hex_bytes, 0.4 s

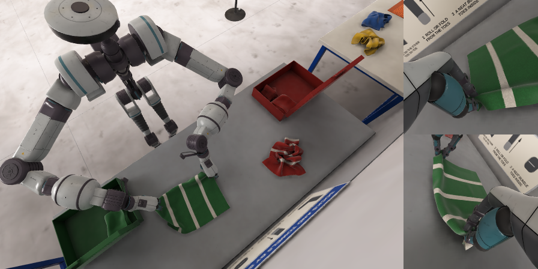R -333 1082 99, 0 100 0, 99 0 -16, 0, tips 21 49 152, 31 68 154, 6 65 153. L -34 1112 269, 1 100 0, -60 1 80, 0, tips 22 -43 154, 30 -64 155, 6 -64 154. Base. Camera 1988, -6 90 42, 100 7 0

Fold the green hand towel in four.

79D8D2721800805848FFF8008008008008008008008008007517D567D7E57F185BFFF800800800800800800800800800800800800
